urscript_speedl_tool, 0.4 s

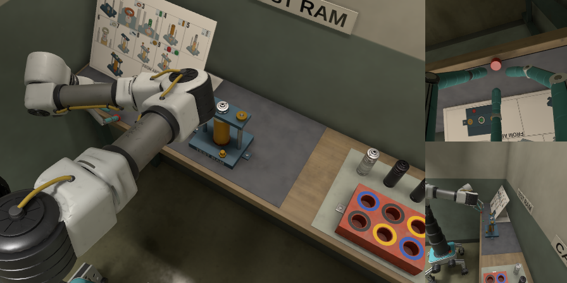R -299 894 729, 31 89 33, -24 -26 94, 33, tips 0 -23 200, 20 12 200, -19 12 200. Base. Camera 938, 0 82 57, 100 0 0

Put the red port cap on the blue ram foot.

speedl(in_tool([-0.001, 0.000, 0.003, 0.00, 0.00, 0.00]), a=5)
rq_move(207)
set_thumb([0.000, 0.000, 0.000])
set_index([0.000, 0.000, 0.000])
set_middle([0.000, 0.000, 0.000])
set_base([0.000, 0.000, 0.000])
